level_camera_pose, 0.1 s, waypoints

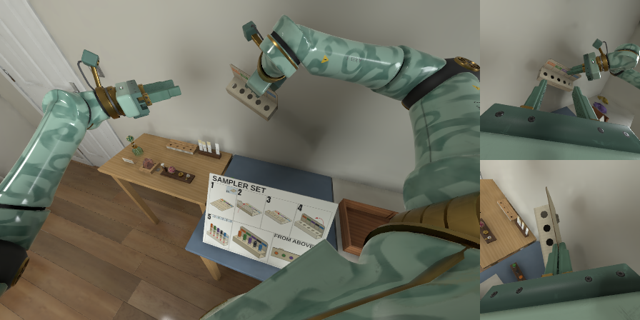R 55 181 506, -12 57 81, 63 -58 51, 1. L -175 162 426, 85 -3 53, 53 -5 -85, 50. Base. Head -28 45. Camera 699, 0 71 71, 100 0 0
R514545376488557581563442551001 L456541356585497553553495415050 B500500500 E500500

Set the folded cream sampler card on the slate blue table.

R514548378493559581567442547000 L456541357585497553553495415050 B500500501
